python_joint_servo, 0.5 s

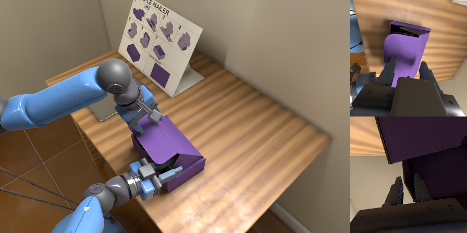R joints -44 -21 90 -91 -50 110, 428 -113 123, 97 -12 -22, 14 99 6, 28. L joints -34 2 112 -9 -98 117, 439 12 194, 30 -3 -95, 95 -7 31, 55. Torso joints 768. Base. Camera 203 -388 774, 41 49 -77, 76 -64 0
right.servo_j([-0.775, -0.372, 1.577, -1.582, -0.871, 1.925])
right.gripper.move(0.028)
left.servo_j([-0.597, 0.028, 1.962, -0.151, -1.717, 2.048])
left.gripper.move(0.055)
torso.move(0.768)
base.move(0.000, 0.000, 0.000)

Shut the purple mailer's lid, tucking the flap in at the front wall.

right.servo_j([-0.888, -0.482, 1.741, -1.392, -0.969, 1.803])
right.gripper.move(0.000)
left.servo_j([-0.598, 0.024, 1.963, -0.153, -1.711, 2.047])
left.gripper.move(0.056)
